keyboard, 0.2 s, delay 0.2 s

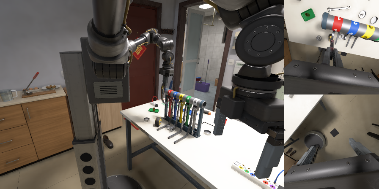R 200 203 240, 0 100 0, 12 0 -99, 110. L 176 285 1036, -5 100 -3, 58 0 -82, 10. Base. Camera 623, 0 33 94, 100 0 0

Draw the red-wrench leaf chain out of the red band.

L> a13 f42 s9 i3 l4 x10
